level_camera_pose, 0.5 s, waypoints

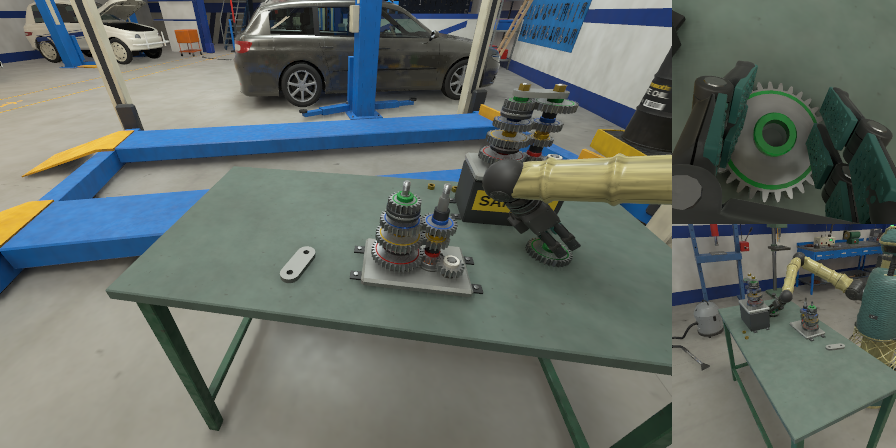R 520 437 556, 75 67 1, 2 0 -100, 50. Base. Head -11 35. Camera 484, 0 58 82, 100 0 0
R630609389575567501502500400050 B500500500 E500500

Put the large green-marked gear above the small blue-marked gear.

R630608389575567501502499400022
